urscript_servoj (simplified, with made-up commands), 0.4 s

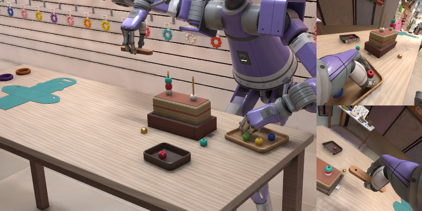R joints 148 46 -90 111 79 -85 66, 540 -131 254, 0 0 -100, 100 0 0, 17, tips 15 31 124, 23 63 125, 6 63 125, -10 43 56. L joints 44 50 2 95 99 -83 -10, 454 271 19, -33 -56 -76, -86 50 0, 18, tips 15 -23 124, 16 -70 125, 6 -43 74, -10 -40 65. Torso joints 326. Base. Camera 1856 1077 736, -71 -60 -36, -63 77 -5
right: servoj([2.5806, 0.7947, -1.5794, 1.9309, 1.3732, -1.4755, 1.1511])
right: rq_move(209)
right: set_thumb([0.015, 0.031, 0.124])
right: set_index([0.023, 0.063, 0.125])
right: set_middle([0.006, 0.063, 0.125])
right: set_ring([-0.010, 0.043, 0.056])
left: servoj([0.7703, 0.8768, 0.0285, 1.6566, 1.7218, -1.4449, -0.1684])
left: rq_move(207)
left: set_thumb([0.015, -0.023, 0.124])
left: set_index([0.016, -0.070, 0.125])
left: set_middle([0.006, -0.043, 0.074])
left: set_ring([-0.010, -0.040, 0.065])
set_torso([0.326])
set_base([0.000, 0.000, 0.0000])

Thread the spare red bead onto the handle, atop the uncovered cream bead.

right: rq_move(247)
right: set_thumb([0.017, 0.049, 0.118])
right: set_index([0.022, 0.054, 0.122])
right: set_middle([0.005, 0.055, 0.121])
left: servoj([0.7752, 0.8761, 0.0255, 1.6523, 1.7207, -1.4457, -0.1691])
left: rq_move(230)
left: set_thumb([0.015, -0.027, 0.124])
left: set_index([0.015, -0.066, 0.125])
left: set_middle([0.007, -0.043, 0.074])
